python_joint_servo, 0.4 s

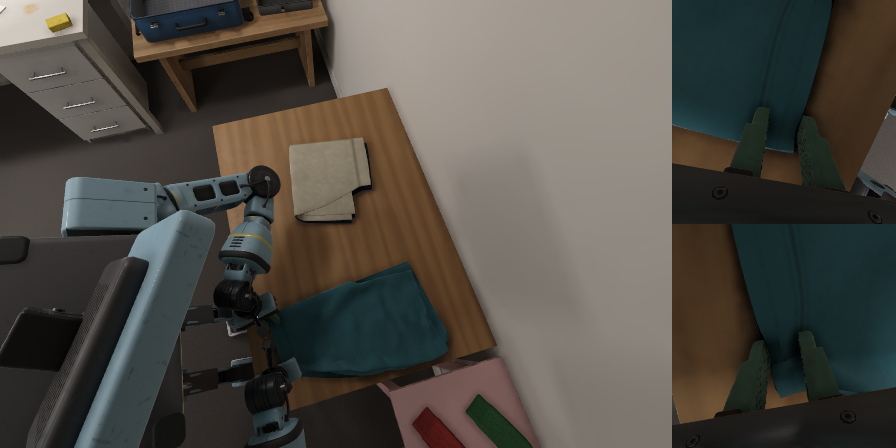R joints 81 43 -89 139 49 -84 -8, 302 -109 797, 12 19 -98, 96 21 16, 26. L joints 83 26 -96 138 37 -87 33, 275 12 806, 21 -30 -93, -96 -23 -14, 26. Torso joints 411. Base. Camera 446 -76 1763, 8 34 -94, 98 -21 0
right.servo_j([1.416, 0.750, -1.546, 2.435, 0.849, -1.470, -0.144])
right.gripper.move(0.026)
left.servo_j([1.441, 0.445, -1.676, 2.416, 0.637, -1.518, 0.576])
left.gripper.move(0.026)
torso.move(0.411)
base.move(0.000, 0.000, 0.000)

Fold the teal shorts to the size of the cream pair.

right.servo_j([1.411, 0.749, -1.551, 2.428, 0.841, -1.464, -0.147])
right.gripper.move(0.022)
left.servo_j([1.432, 0.443, -1.684, 2.401, 0.624, -1.507, 0.570])
left.gripper.move(0.022)
